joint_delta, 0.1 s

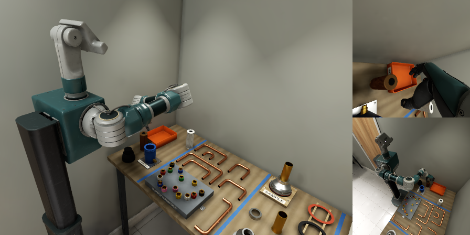R joints 95 9 -116 98 -133 58 -116, 546 113 1023, 19 -25 -95, 77 63 -1, 70, tips 15 4 125, 24 89 126, 6 89 126, -10 39 64, -22 39 59. Torso joints 828. Base. Camera -329 -690 1711, 73 50 -47, 59 -81 5

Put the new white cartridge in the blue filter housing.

R504533495468519484481500t500500500i500500500m500500500r500501501l500500500 B500500500
